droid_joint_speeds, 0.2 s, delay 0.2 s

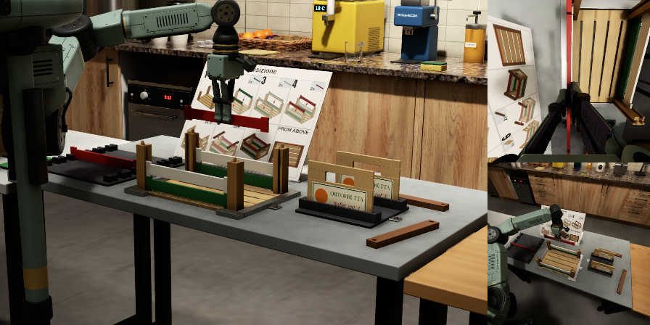R joints -40 114 82 89 66 98 37, 742 -71 168, 0 1 -100, -100 -2 0, 5. Torso joints 591. Base. Camera -775 -1318 522, 77 60 -24, 62 -79 1

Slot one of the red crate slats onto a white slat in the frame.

[0.04, -0.05, 0.06, 0.07, 0.04, -0.08, -0.08, 1.00, 0.000, 0.000, 0.000, 0.00]
